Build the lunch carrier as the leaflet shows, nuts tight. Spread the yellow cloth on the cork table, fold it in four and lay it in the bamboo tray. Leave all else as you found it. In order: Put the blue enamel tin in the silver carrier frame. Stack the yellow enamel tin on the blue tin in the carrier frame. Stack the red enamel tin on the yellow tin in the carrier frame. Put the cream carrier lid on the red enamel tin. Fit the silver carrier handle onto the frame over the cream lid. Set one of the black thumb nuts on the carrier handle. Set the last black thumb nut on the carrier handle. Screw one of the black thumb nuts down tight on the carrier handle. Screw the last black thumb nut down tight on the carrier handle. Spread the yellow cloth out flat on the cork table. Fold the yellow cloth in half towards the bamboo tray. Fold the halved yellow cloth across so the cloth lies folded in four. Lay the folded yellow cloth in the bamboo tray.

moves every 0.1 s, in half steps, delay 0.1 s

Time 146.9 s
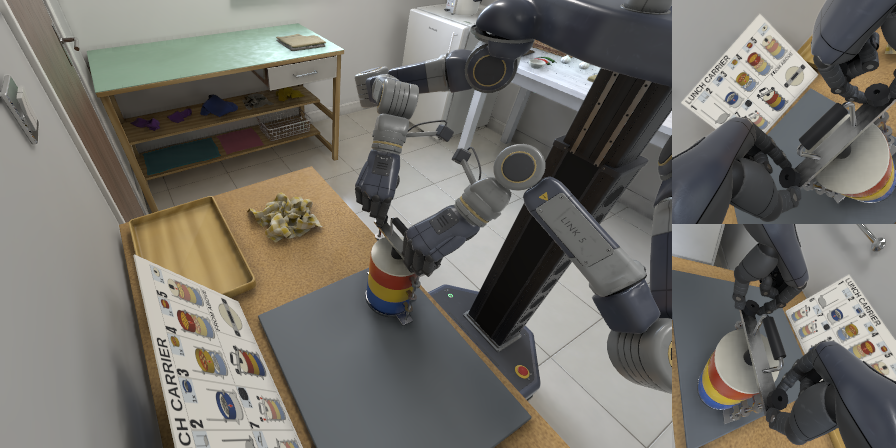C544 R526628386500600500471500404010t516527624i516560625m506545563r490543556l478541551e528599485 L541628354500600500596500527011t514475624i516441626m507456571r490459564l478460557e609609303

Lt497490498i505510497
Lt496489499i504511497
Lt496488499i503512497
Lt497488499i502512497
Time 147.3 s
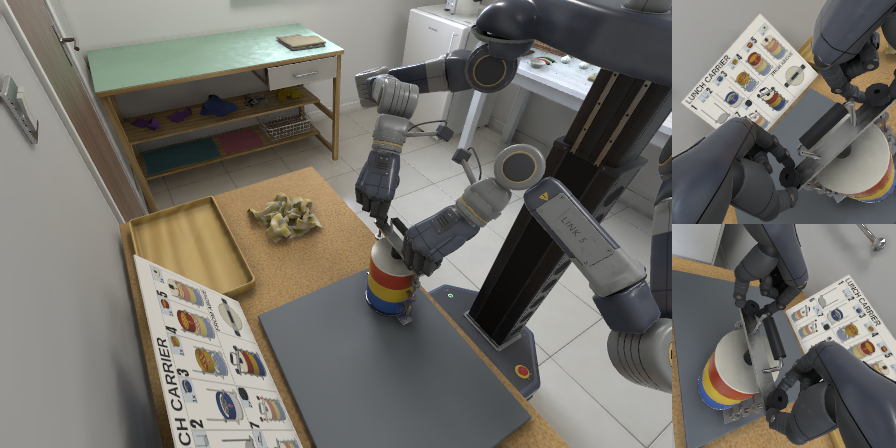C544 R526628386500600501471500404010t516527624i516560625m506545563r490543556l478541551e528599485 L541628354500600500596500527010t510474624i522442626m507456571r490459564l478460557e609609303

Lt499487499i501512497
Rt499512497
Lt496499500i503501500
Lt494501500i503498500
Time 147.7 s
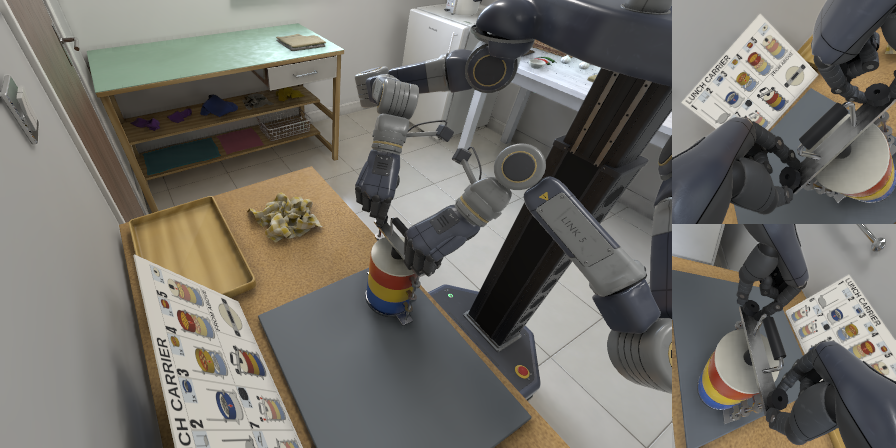C544 R526628386500600501471500404010t516527624i516560625m506545563r490543556l478541551e528599485 L541628354500600500596500527004t504470625i528446626m507456571r490459564l478460557e609609303

Lt495503500i502497500
Lt502506500i498494500
Lt509508500i491492500
Lt514507500i487493500
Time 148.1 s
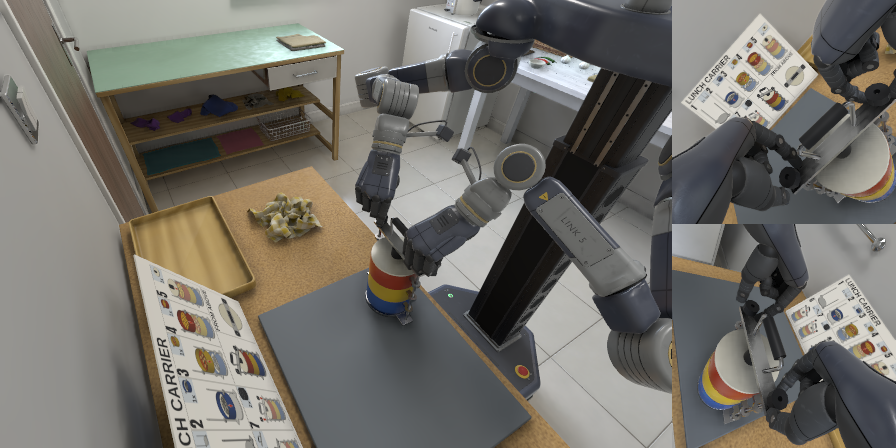C544 R526628386500600500471500404010t516527624i516560625m506545563r490543556l478541551e528599485 L541628354500600500596500527008t500473625i530444626m507456571r490459564l478460557e609609303

Lt512503499i489497499
Lt508497499i494503499
Lt503492498i498509498
Lt501489498i500511498
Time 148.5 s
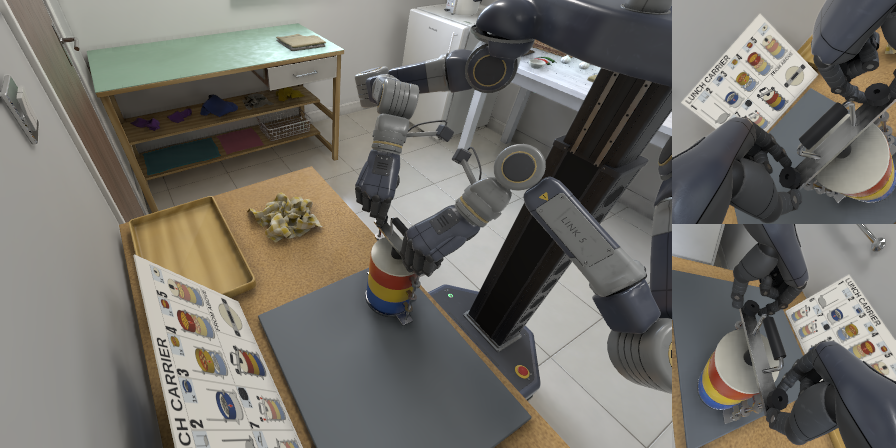C544 R526628386500600501471500404010t516527624i516560625m506545563r490543556l478541551e528599485 L541628354500600500596500527016t514477624i517438625m507456571r490459564l478460557e609609303

Lt498491499i501510498
Li502510498
Lt497491499i503510498
Lt497490498i505510497
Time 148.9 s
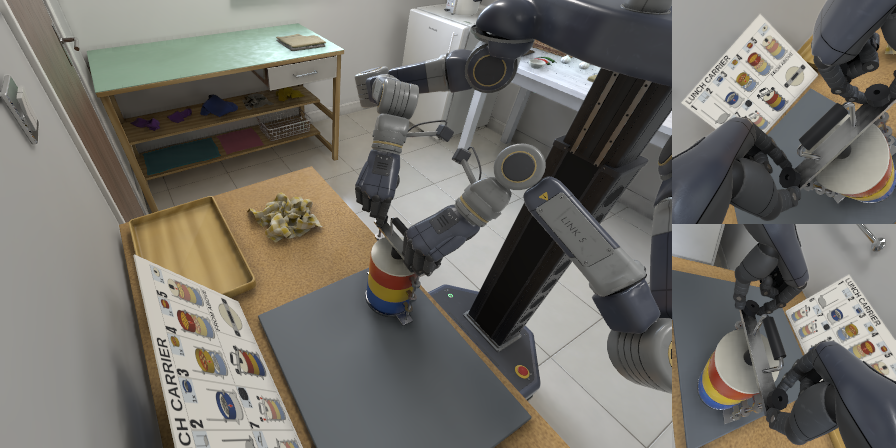C544 R526628386500600500471500404010t516527624i516560625m506545563r490543556l478541551e528599485 L541628354500600500596500527011t514474625i516441626m507456571r490459564l478460557e609609303

Lt496489498
Lt495488498i504511496
Lt495488499i503512497
Lt495487498i502513497
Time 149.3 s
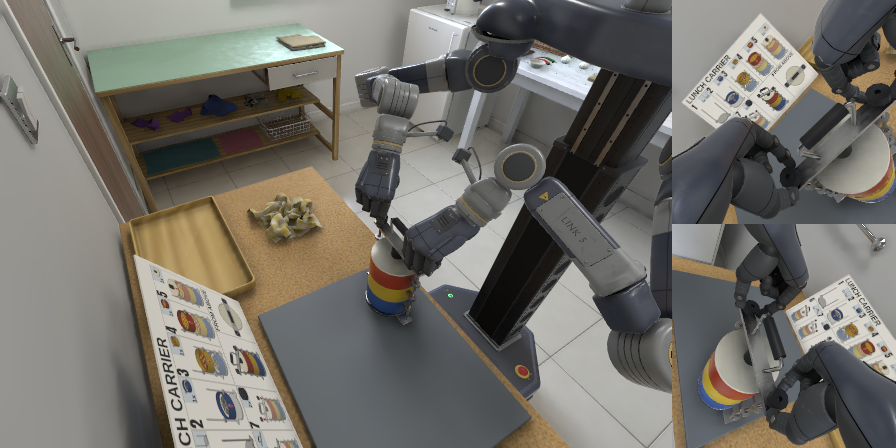C544 R526628386500600501471500404010t516527624i516560625m506545563r490543556l478541551e528599485 L541628354500600500596500527010t511474625i523442626m507456571r490459564l478460557e609609303

Lt496487498
Lt492496499i502502500
Lt491499499i504498500
Lt491500499i503497500
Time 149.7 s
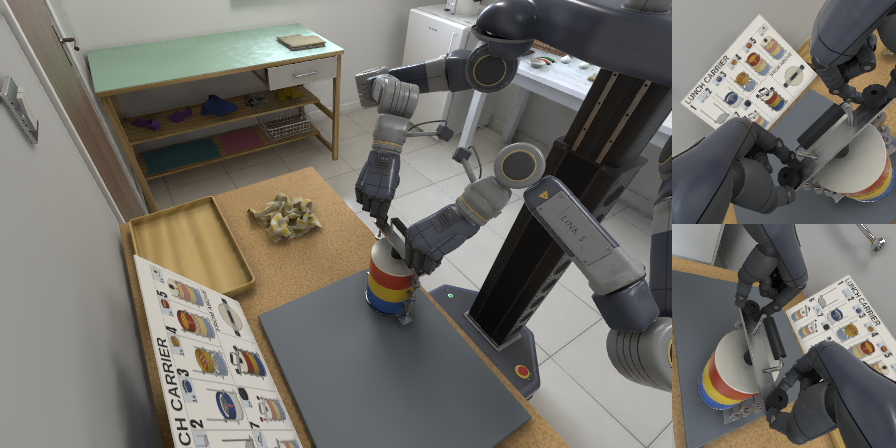C544 R526628386500600500471500404010t516527624i516560625m506545563r490543556l478541551e528599485 L542628355500600500596500527005t507472626i527447626m507456571r490459564l478460557e609609303

Lt498503499i500495499
Lt507507500i494493500
Lt513508500i489492500
Lt514506500i488494500
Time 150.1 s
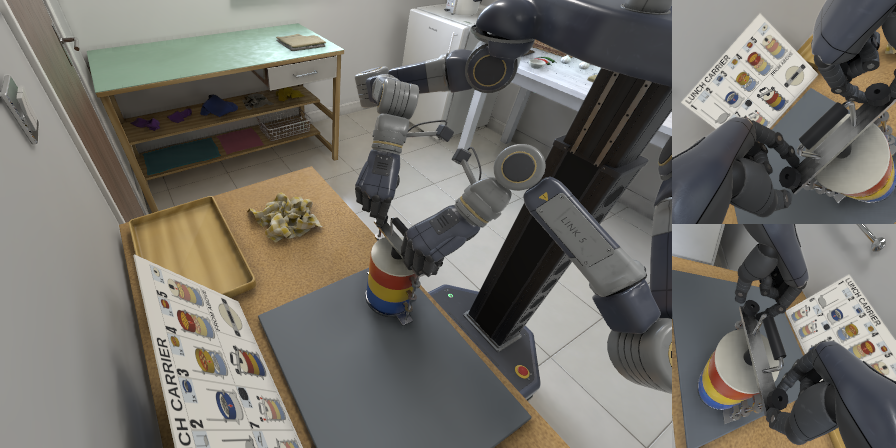C544 R526628386500600501471500404010t516527624i516560625m506545563r490543556l478541551e528599485 L541628354500600500596500527012t504475625i526441626m507456571r490459564l478460557e609609303

Lt509500499i492500499
Lt504493499i496507499
Lt502489498i500511498
Lt499490499i501511498
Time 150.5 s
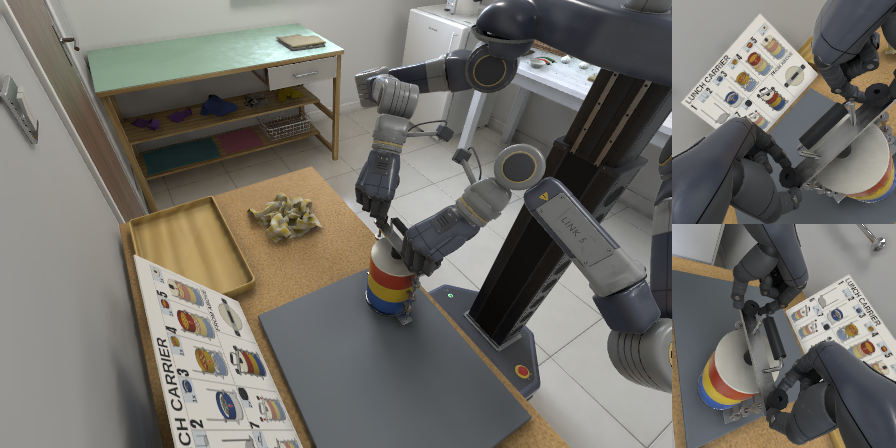C544 R526628386500600501471500404010t516527624i516560625m506545563r490543556l478541551e528599485 L541628354500600500596500527013t515475624i516440625m507456571r490459564l478460557e609609303

hold
Lt498491499i503510498
Lt497491498i504510497
Lt496490498i504510497
Lt495489499i504511497
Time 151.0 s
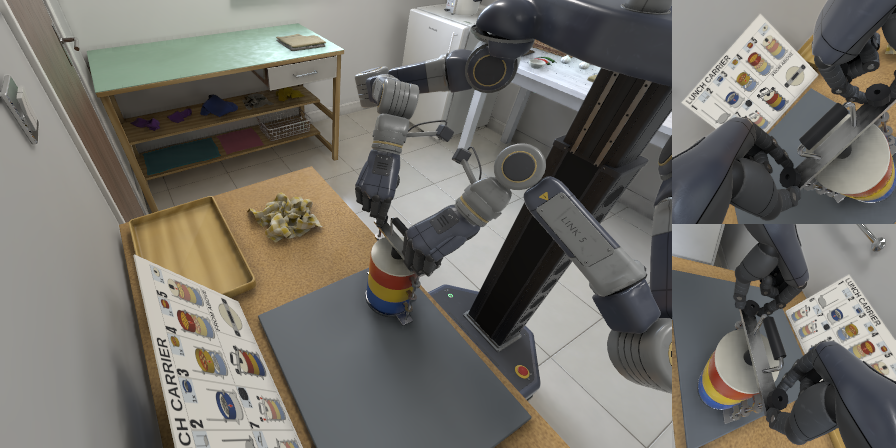C544 R526628386500600501471500404010t516527624i516560625m506545563r490543556l478541551e528599485 L541628354500600500596500527011t513474624i519441626m507456571r490459564l478460557e609609303

Lt495488499i503512497
Lt495487499i502512497
Lt496487498i500513497
Lt498490498i499509497
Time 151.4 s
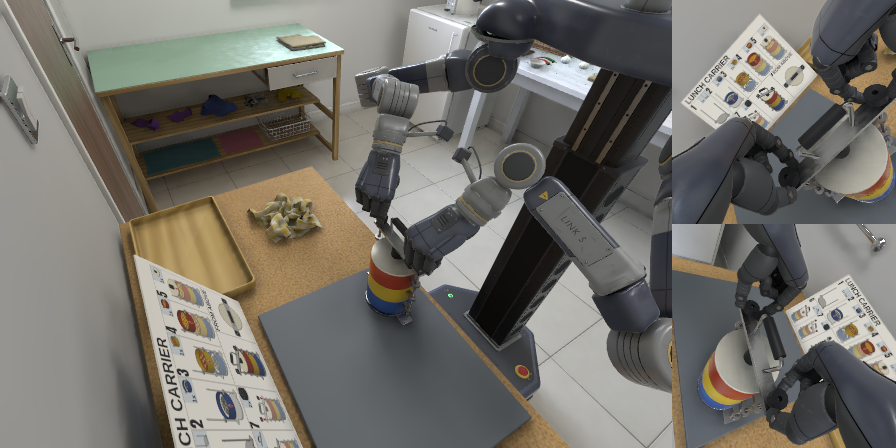C544 R526628386500600500471500404010t516527624i516560625m506545563r490543556l478541551e528599485 L541628355500600500596500527008t509473626i525444626m507456571r490459564l478460557e609609303

Lt496494498i500505498
Lt492498499i503499500
Lt491500499i504497500
Lt495502499i501495500
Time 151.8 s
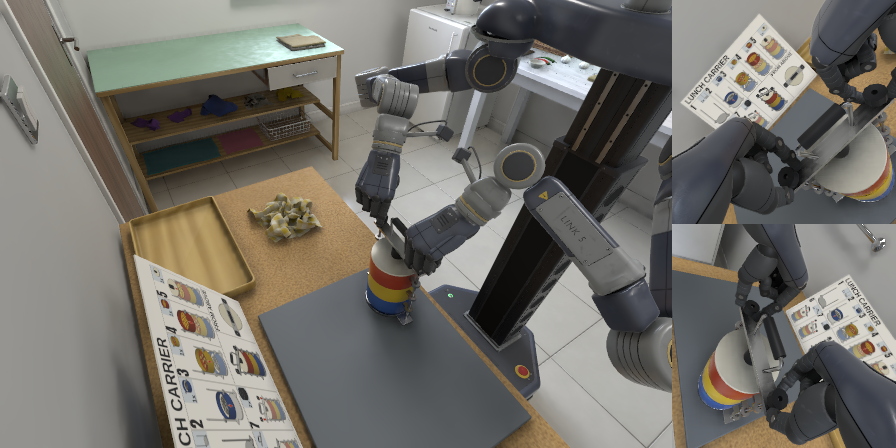C544 R526628386500600500471500404010t516527624i516560625m506545563r490543556l478541551e528599485 L541628355500600500596500527006t503472625i529447626m507456571r490459564l478460557e609609303

Lt504506500i495493500
Lt511508500i489492500
Lt514506500i487494500
Lt499498500i501500500
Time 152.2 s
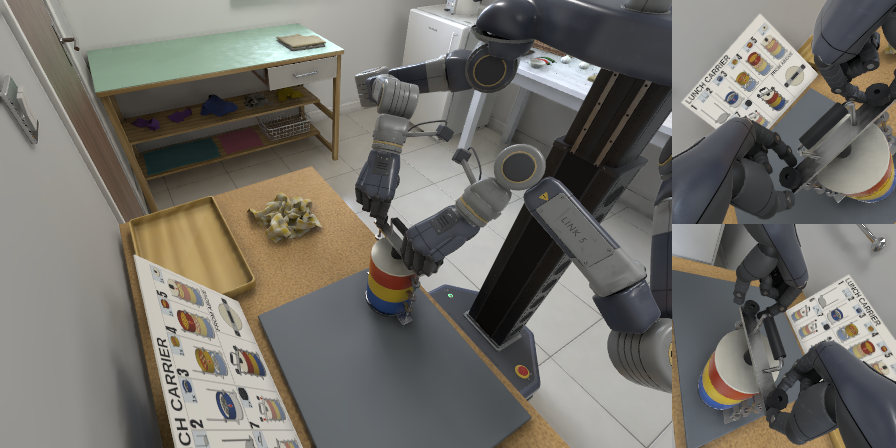C544 R526628386500600501471500404010t516527624i516560625m506545563r490543556l478541551e528599485 L541628354500600500596500527015t507477625i522439626m507456571r490459564l478460557e609609303

Lt503497500i499496500m499501502r500500501l500501501
Lt504496500i497494500m499501503r500500502
Li493494499
Lr500501501l501500501
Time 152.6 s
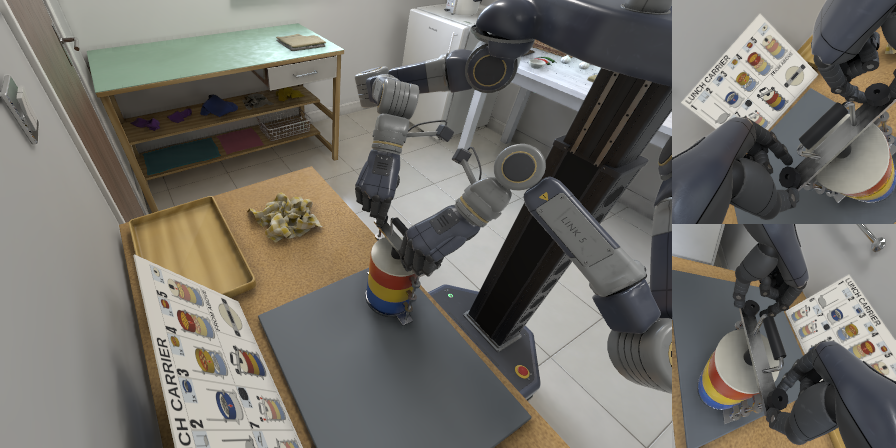C544 R526628386500600501471500404010t516527624i516560625m506545563r490543556l478541551e528599485 L541628354500600500596500527015t513475625i518433626m506457573r490459565l478461558e609609303

R503498501500502500500 Ll501500501
R503498501500512500500 L501500502500510500500t501499499e508494491
R502498499500524500500 L501500502500522500500t501499499i499500500
R500498500500530500500 L502498499500526500500
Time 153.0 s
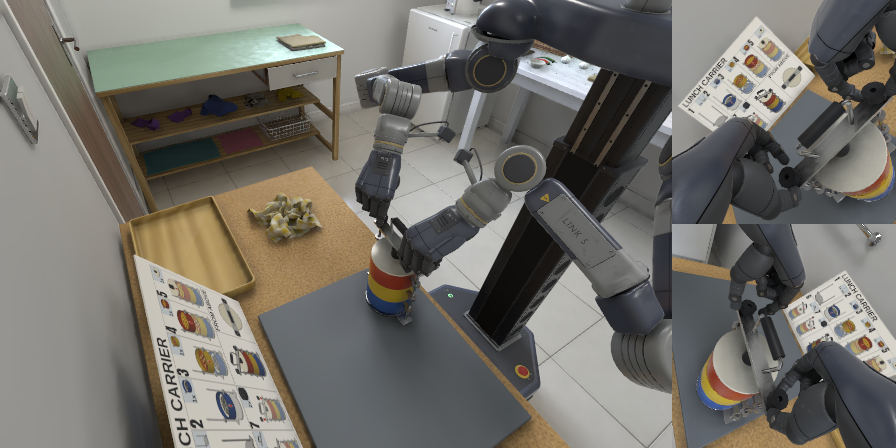C544 R526628386500600500465500406010t515527624i516560625m506545563r490543556l478541551e528600485 L541628354500600500598500521016t514475625i516432625m506457574r490460566l479461559e610609302

R501498502500532500500e491498486 L502498499501526502500t501499499
R501500502501532502500 L502500499501528502500
R501500502501532502500t503512497 L503500501500526500500
R502498499500520500500 L501498502500516500500t500499500
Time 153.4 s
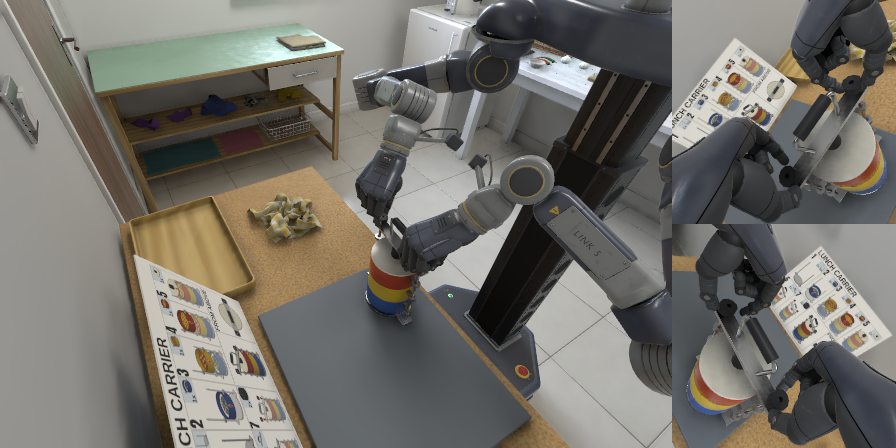C544 R526628386500600500446500416010t514527624i517559625m506545563r490543556l478541551e526600482 L541628354500600500600500504016t516475624i515432625m506457574r490460566l479461559e615609300

hold
hold
hold
Rt504513497i501488496 Lt500501500i500502500
Lt499501500i500504500
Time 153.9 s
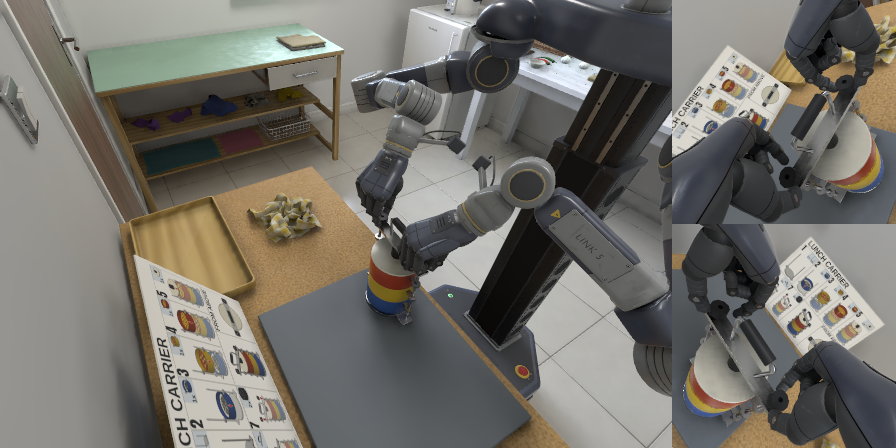C544 R526628386500600500439500421010t514526624i517559625m506545563r490543556l478541551e526600480 L541628354500600500600500496016t516476624i515432625m506457574r490460566l479461559e616609299

L503500501i500504500
Li500504500
Li500504500
Li500504500
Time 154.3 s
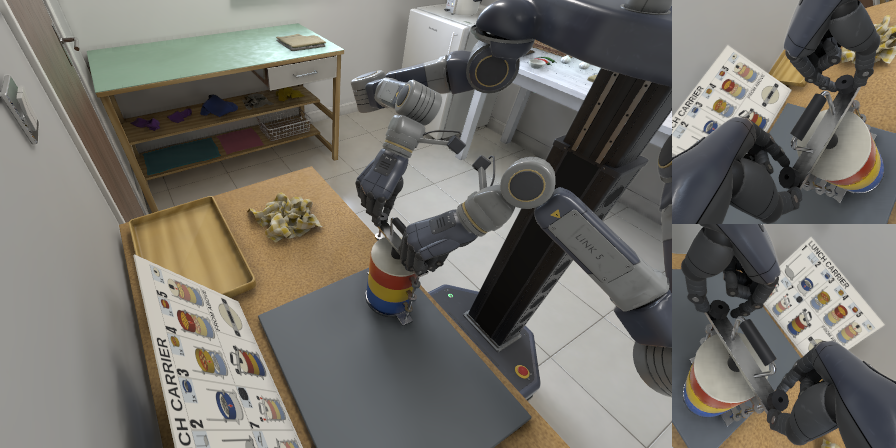C544 R526628386500600500439500421010t515526624i516559625m506545563r490543556l478541551e526600480 L541628355500600500600500497015t515476624i515435625m506457574r490460566l479461559e616609299

Li500505500
Li500505500
Li500505500
Lt501496500i501504499
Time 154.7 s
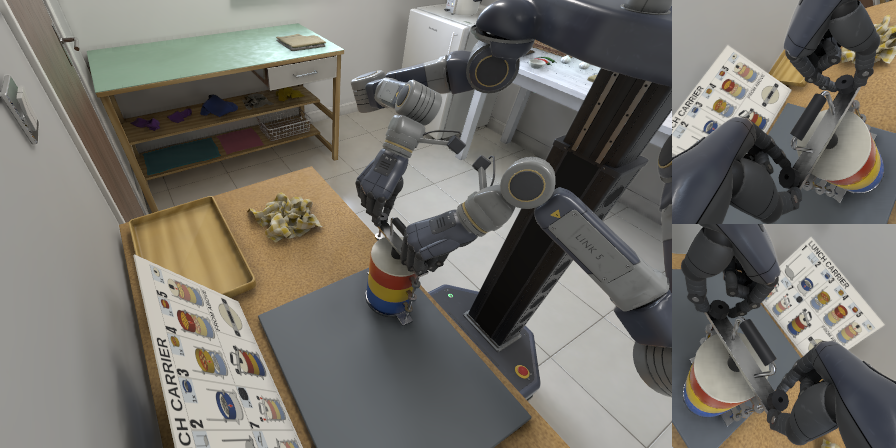C544 R526628386500600500439500421010t515526624i516559625m506545563r490543556l478541551e526600480 L541628355500600500600500497013t515477624i515440626m506457574r490460566l479461559e616609299

Lt501490498i502509496m500500497r500500497l500500498
hold
Lt501489498i502511496m500500497r500500497l501500497
Lm500500497r500500497
Li501511497m500500497r500500497l501499498
Lm500500497r500500497l500500498
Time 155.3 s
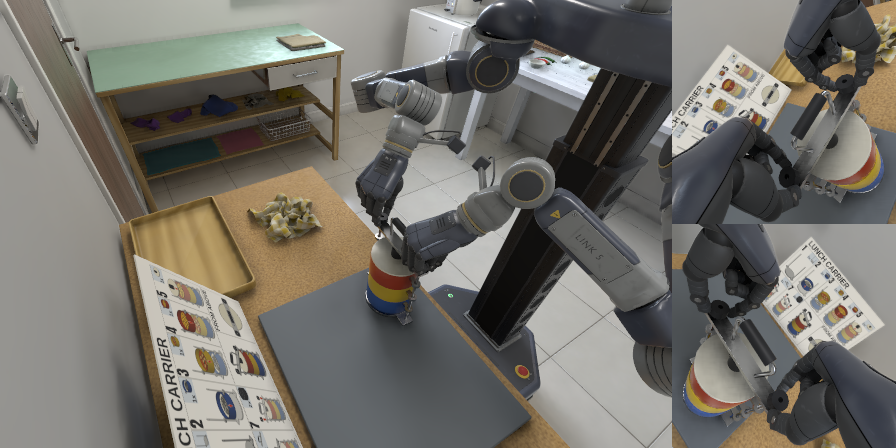C544 R526628386500600500439500421010t515526624i516559625m506545563r490543556l478541551e526600480 L541628354500600500600500497011t515474624i516441625m506457571r490460563l479461557e616609299

hold
Rt501513497 Lm500500497r500500497l500500498
Rt500502499i500499499m500500502r500500501l500500501
Rt500495500i500505500m500500503r500499502l500499502
Rt497496500i503504500r500499503 Lm500500497r500499498l500499498
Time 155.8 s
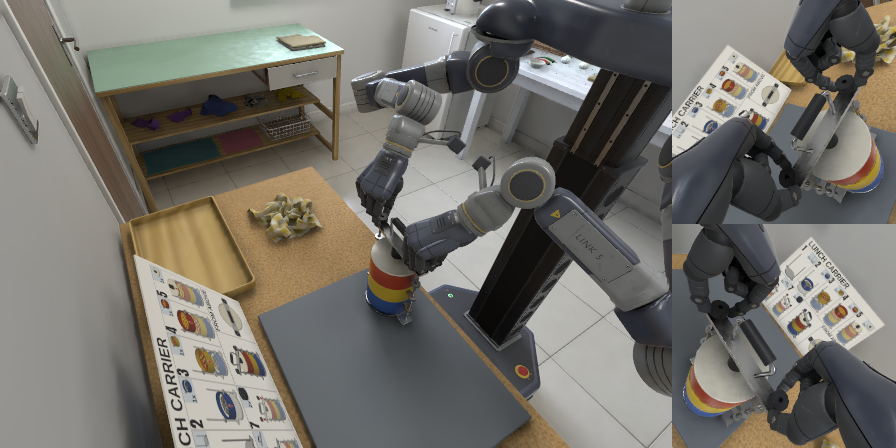C544 R526628386500600500439500421011t514526624i516559625m506545563r490543556l478541551e526600480 L541628354500600500600500497011t515474624i516441626m506456566r490460559l479460553e616609299

Rt492499500i509501500m500500503l501499502
Rt487504500i513496500r500500502l501500502
Rt487507500i512493500 Lt500490498m500499499r499498499l500499499
Rt494508500i506493500m500500501r500500502
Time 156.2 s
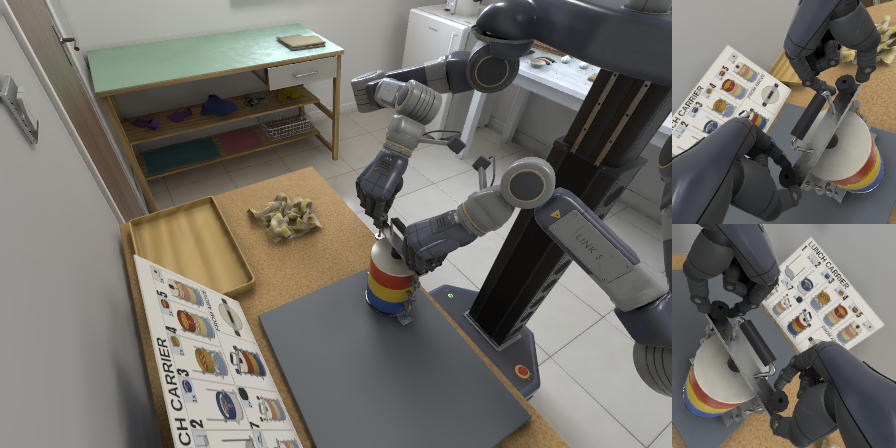C544 R526628385500600500439500421016t509523624i522563625m506544567r490542559l478540554e525600480 L541628354500600500600500497011t515474624i516441626m506456564r490459557l478459552e616609299

Rt503511500i498490498m500500501l500500501
Rt510513499i493487496
Rt511513498i492487495m500500501
Rt511508499i493490496l500500501
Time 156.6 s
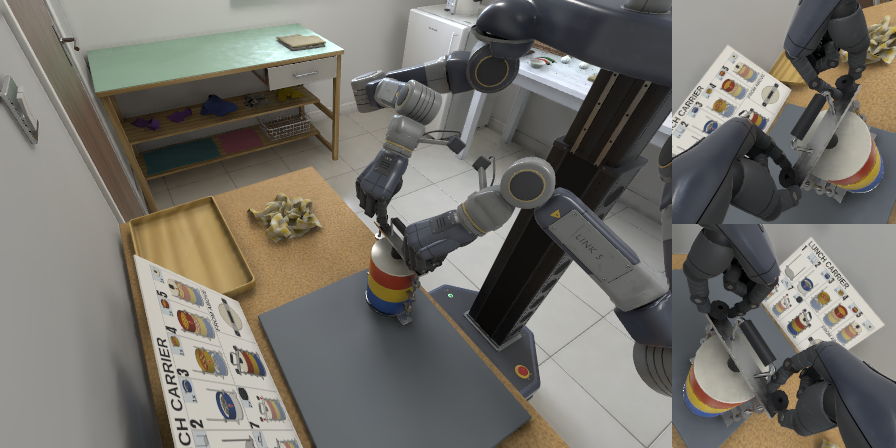C544 R526628386500600500439500421002t502532624i529554625m506544568r490542561l478540555e525600480 L541628354500600500600500497011t515474624i516441626m506455563r490458556l478458551e616609299

R503500501t511507499m500500501
Rt512508498i494490495r500500501 L502500499
Rt513509498i494489495
Rt513510497i494489495
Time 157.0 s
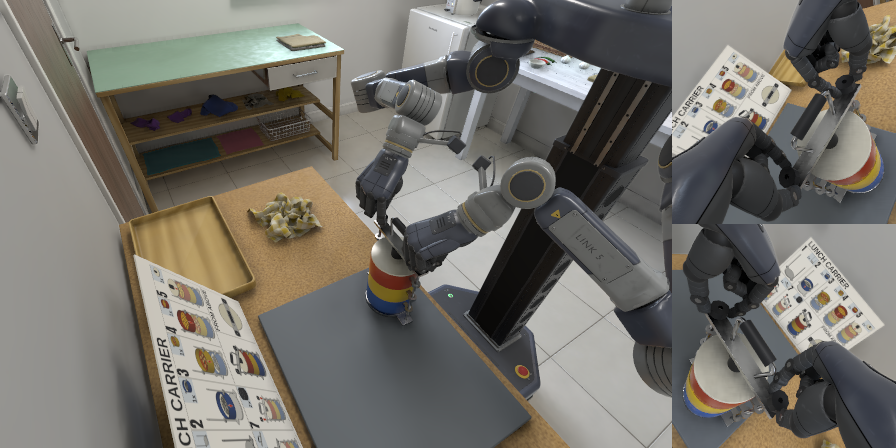C544 R526628385500600500439500421004t504531624i526555625m506544569r490542561l478540556e526600480 L541628354500600500600500497011t515474624i516441626m506455563r490458556l478458551e616609299

Rt513511496i494488494
Rt512513496i495487495
Rm500500501
Rt509515496i500486495
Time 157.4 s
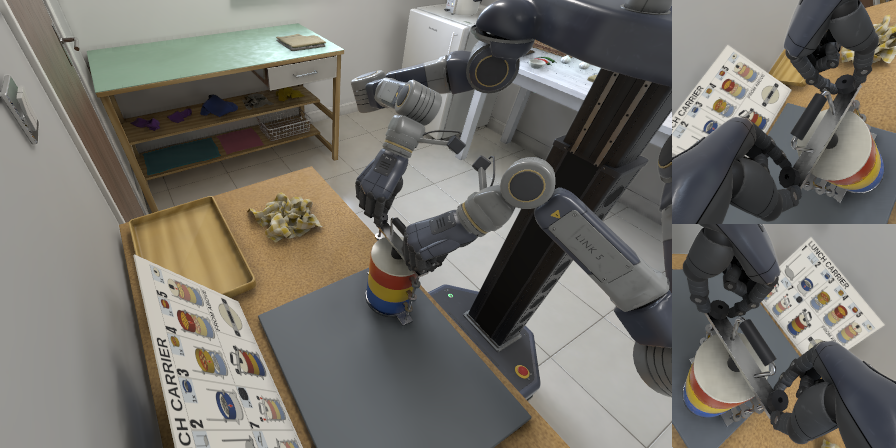C544 R526628386500600500439500421010t511526624i519559625m506544569r490542562l478540556e526600480 L541628354500600500600500497011t515474624i516441626m506455563r490458556l478458551e616609299

Rt503498500i499502500
Rt502495500i499505500
Rt499496499
Rt493498499i505502499
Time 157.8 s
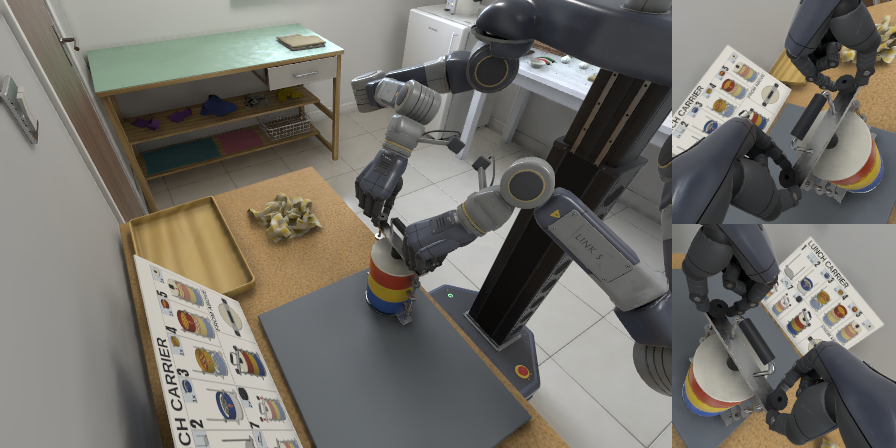C544 R526628386500600500439500421014t516524625i516561626m506545570r490542562l478540556e526600480 L541628354500600500600500497011t515474624i516441625m506455563r490458556l478458551e616609299

Rt487503500i512497500
Rt485507500i514494499
Rt490508500i510492499
Rt499510500i502491499
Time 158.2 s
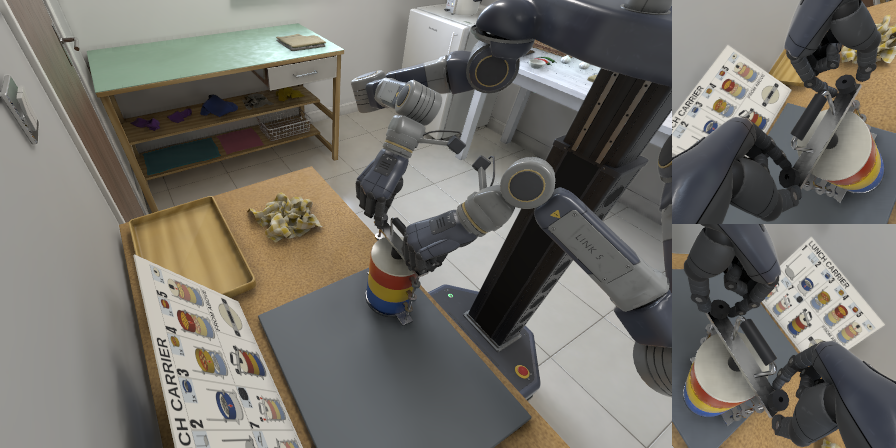C544 R526628386500600500439500421013t504525624i526561626m506545570r490542562l478540556e526600480 L541628354500600500600500497011t515474624i516441626m506455563r490458556l478458551e616609299

Rt507512499i495488497
Rt511513499i492486496
Rt512508500i493489496
Rt512507499i493489495
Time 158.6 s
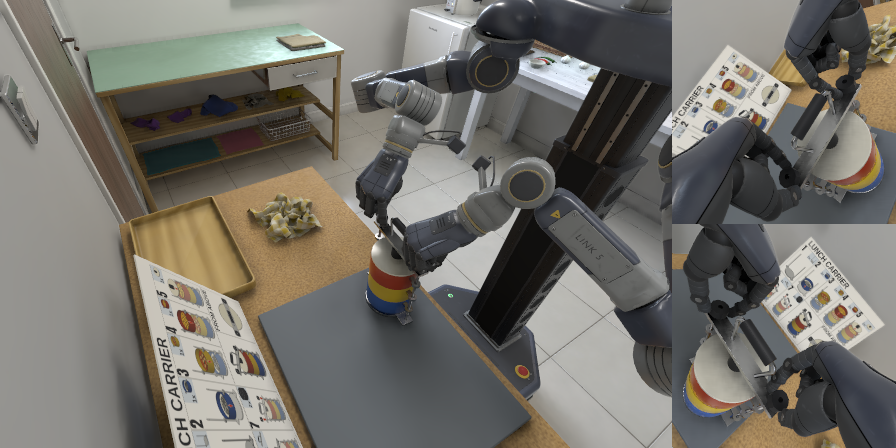C544 R526628386500600500439500421001t502533624i529554625m506545570r490542562l478540556e526600480 L541628354500600500600500497011t515474624i516441625m506455563r490458556l478458551e616609299

Ri492489495
Rt512508497
Rt512510497i493488494
Rt512511496i494488494
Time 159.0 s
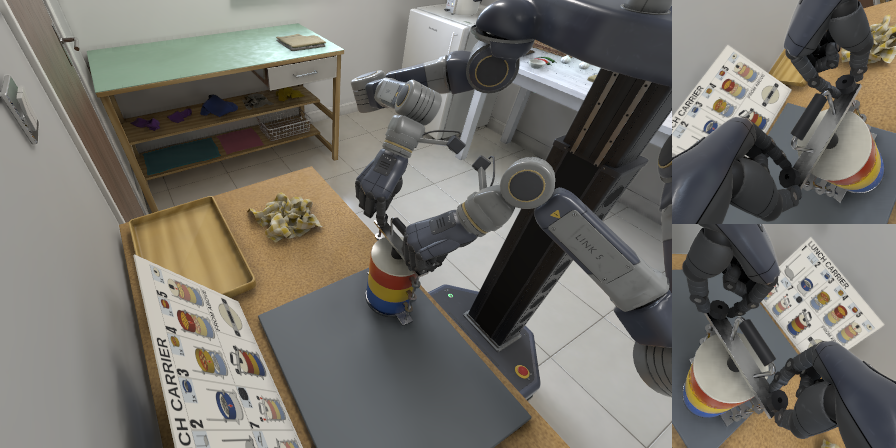C544 R526628386500600500439500421006t506530625i525557626m506545570r490542562l478540556e526600480 L541628354500600500600500497011t515474624i516441625m506455563r490458556l478458551e616609299

Rt511513496i494487494
Rt510514496
Ri499486495
Rt502499500i499501500
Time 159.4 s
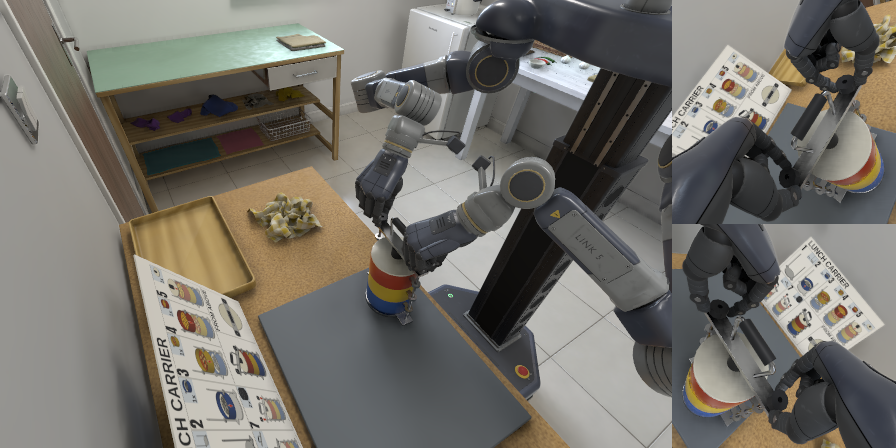C544 R526628386500600500439500421010t514527624i516559625m506545570r490542562l478540556e526600480 L541628354500600500600500497011t515474624i516441625m506455563r490458556l478458551e616609299

Rt501496500i499504500
Rt500495500i499504500
Rt496497500i503503500
Rt490500500i510500500
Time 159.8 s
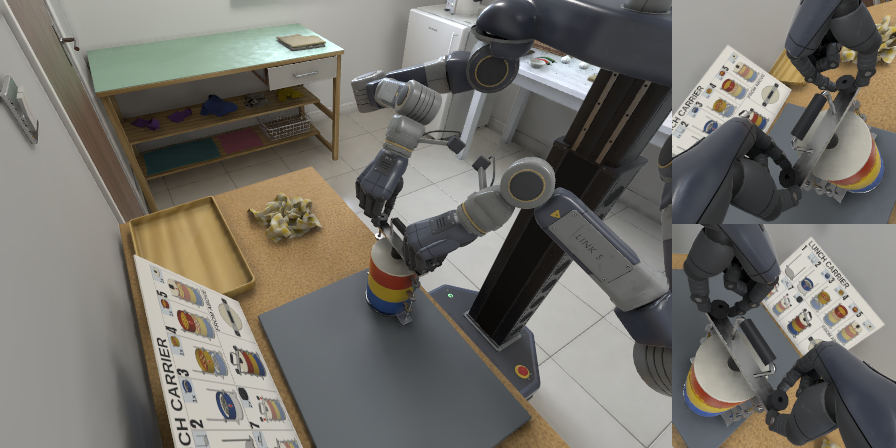C544 R526628386500600500439500421014t516524625i515562625m506545570r490542562l478540556e526600480 L541628354500600500600500497011t515474624i516441626m506455563r490458556l478458551e616609299

Rt485505500i514495500
Rt487508500i512493500
Rt495509500i505491499
Rt504511499i497489497
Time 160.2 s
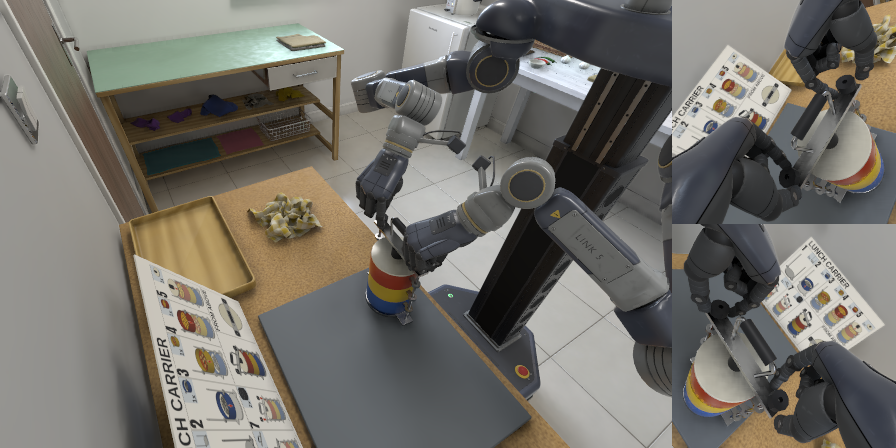C544 R526628386500600500439500421013t504525625i527561626m506545570r490542562l478540556e526600480 L541628354500600500600500497011t515474624i516441626m506455563r490458556l478458551e616609299

Rt510513498i492486495
Rt512508499
hold
Rt511507499i494490496
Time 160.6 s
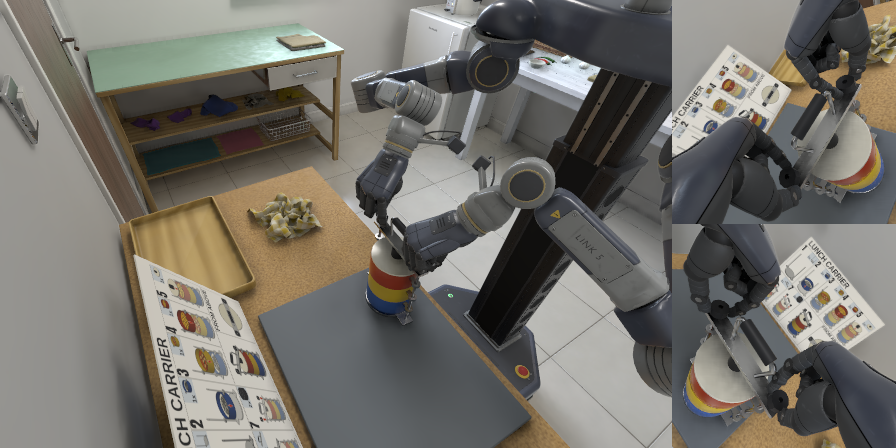C544 R526628386500600500439500421001t503533624i528554625m506545570r490542562l478540556e526600480 L541628354500600500600500497011t515474624i516441626m506455563r490458556l478458551e616609299

Rt511508498i493490495
Rt512509497
Rt512510496i493489494
Rt512512496
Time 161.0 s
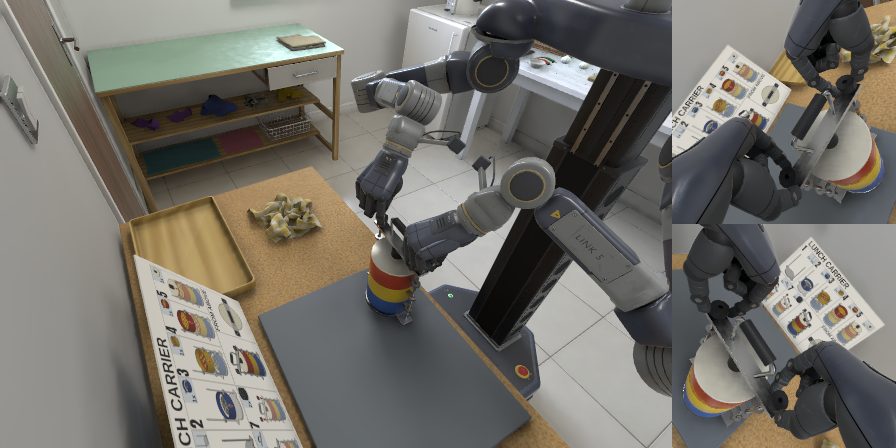C544 R526628386500600500439500421006t507529625i524557626m506545570r490542562l478540556e526600480 L541628354500600500600500497011t515474624i516441626m506455563r490458556l478458551e616609299

Rt511513496i496487495 Li502509497r500499499
Rt509515496
Rt504500500i498501500
Rt502497500i498503500
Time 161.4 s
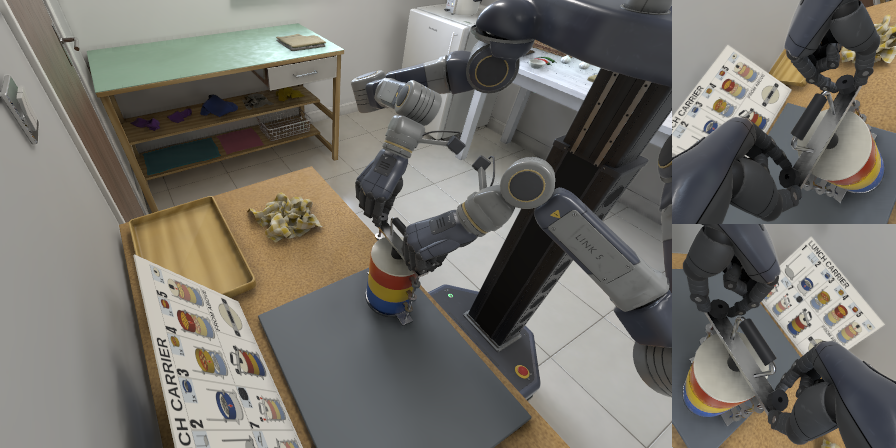C544 R526628386500600500439500421010t513526624i517559625m506545570r490542562l478540556e526601480 L541628354500600500600500497011t515474624i516441626m506455563r490457556l478458551e616609299

Rt502496500i499505500
Rt499497499i501503499
Rt492499500i507501500
Rt486503500i512497500
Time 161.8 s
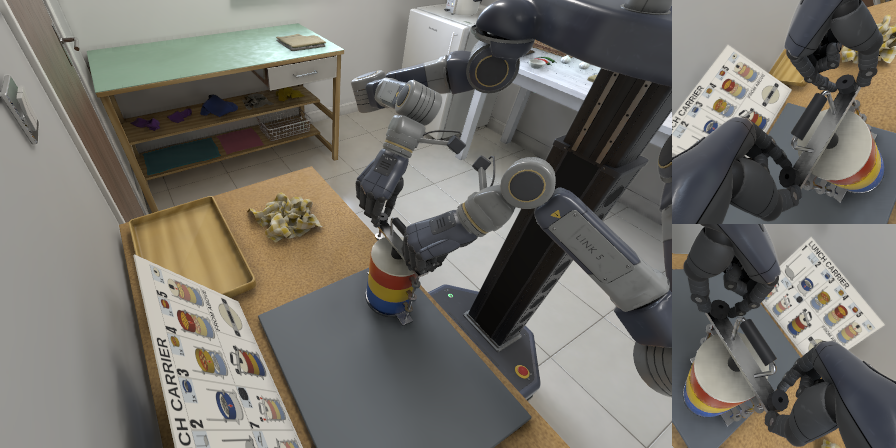C544 R526628386500600500439500421015t516523625i516562625m506545570r490542562l478540556e526600480 L541628354500600500600500497011t515474624i516441626m506455563r490457556l478458551e616609299

Rt485507500i514493500
Rt491508500i508492500
Rt500510499i500490498
Rt508513499i493487496
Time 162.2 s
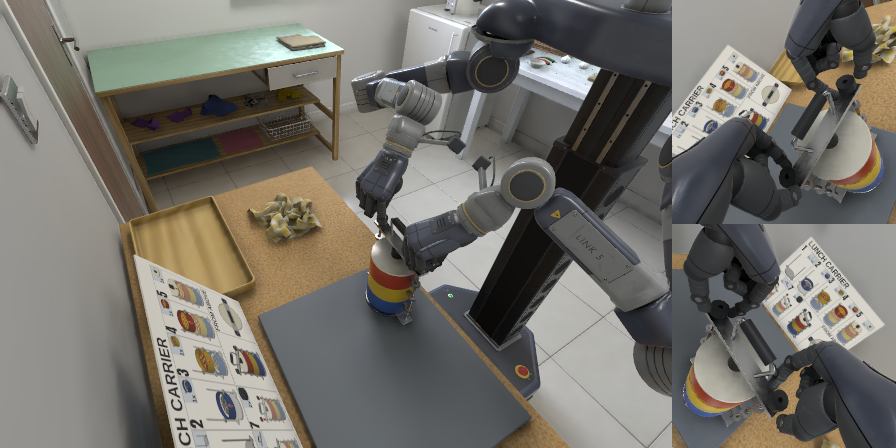C544 R526628386500600500439500421008t500528624i531558625m506545570r490542562l478540556e526600480 L541628354500600500600500497011t515474624i516441626m506455563r490457556l478458551e616609299

Rt511513498i492486495
Rt511508500i493489496
Rt511507499
Rt512508498i493490495
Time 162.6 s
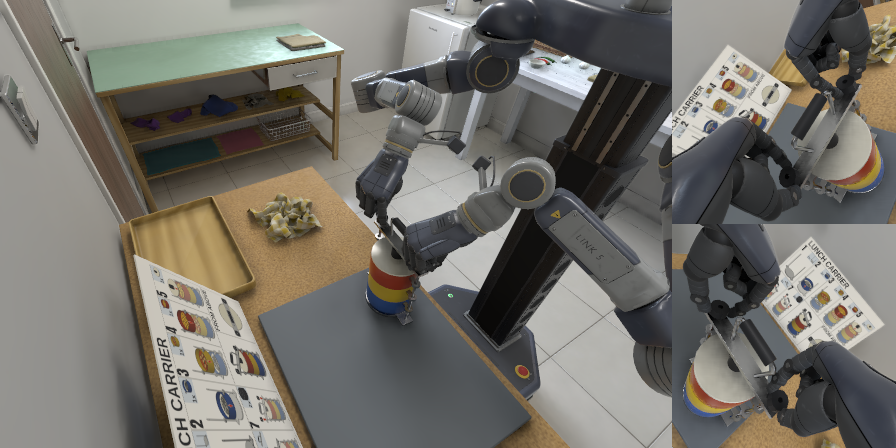C544 R526628386500600500439500421002t503532624i528554625m506545570r490542562l478540556e526600480 L541628354500600500600500497011t515474624i516441626m506455563r490457556l478458551e616609299

Rt512509497i493489494
Rt513510497i493489494
Rt513511496i494488494
Rt512513496
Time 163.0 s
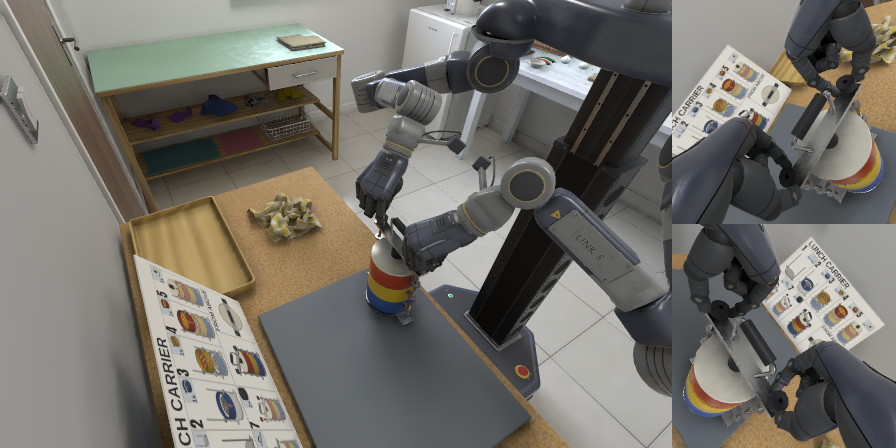C544 R526628386500600500439500421007t507529624i523557625m506545570r490542562l478540556e526600480 L541628354500600500600500497011t515474624i516441626m506455563r490457556l478458551e616609299

Rt511514496i497487495
hold
Rt504499500i498502500
Rt502496500i499505500
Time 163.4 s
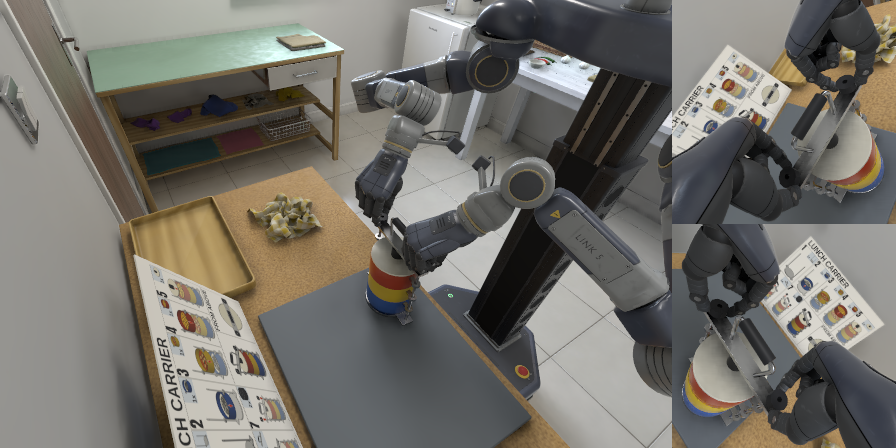C544 R526628386500600500439500421010t514526624i517559625m506545570r490542562l478540556e526600480 L541628354500600500600500497011t515474624i516441626m506455563r490457556l478458551e616609299

Rt500495500
Rt495497500i504502500
Rt489501500i511498500
Rt485506500i514494500
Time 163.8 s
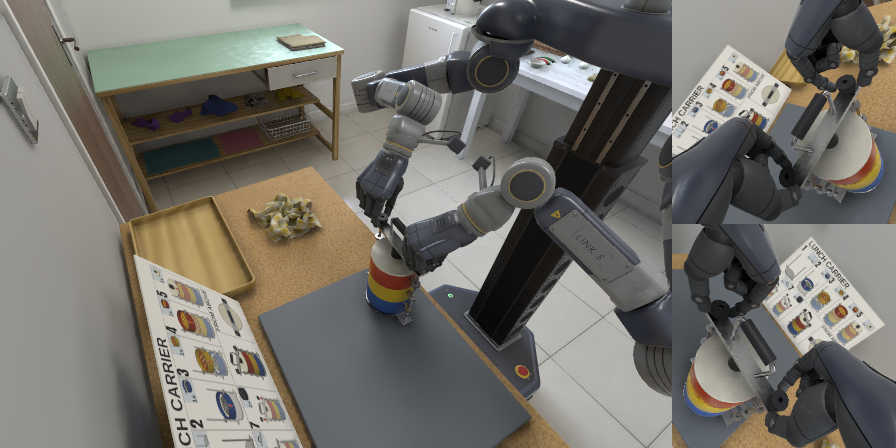C544 R526628386500600500439500421017t515522624i516563625m507545570r490542562l478540556e526600480 L541628354500600500600500497011t515474624i516441626m506455563r490457556l478458551e616609299

Rt489509500i511493500
Rt496510500i503491499
Rt506512499i496489497
Rt510513498i492486495
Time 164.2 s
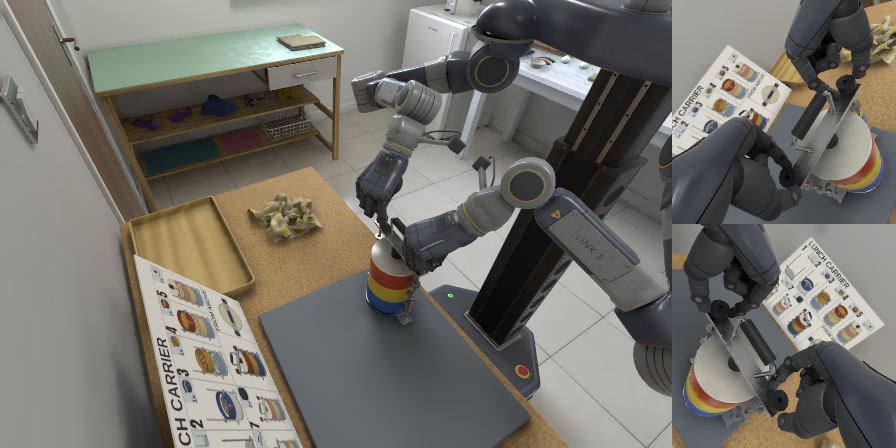C544 R526628386500600500439500421006t500530625i530556626m506545570r490542562l478540556e526600480 L541628354500600500600500497011t515474624i516441626m506455563r490457556l478458551e616609299

Rt512508499i493488496
hold
Rt512507499i493489495
Ri492489494
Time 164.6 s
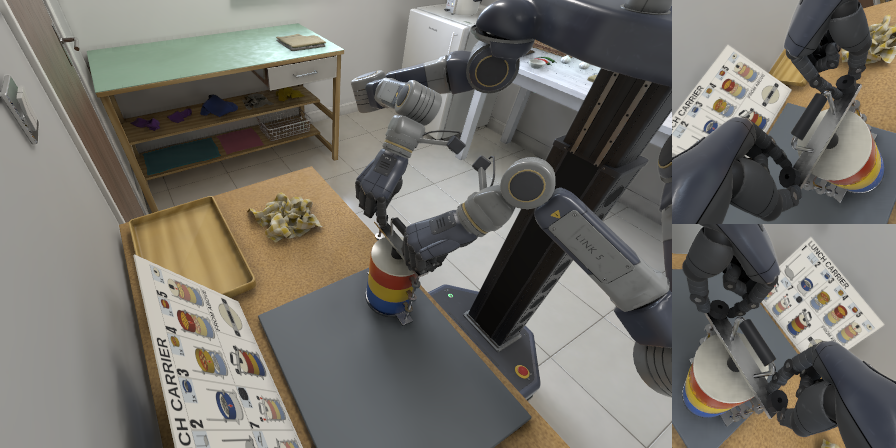C544 R526628386500600500439500421002t503533624i528555626m506545570r490542562l478540556e526600480 L541628354500600500600500497011t515474624i516441626m506455563r490457556l478458551e616609299

Rt512509497
Rt512511496i494488494
Rt512512496i495487494
R503498501
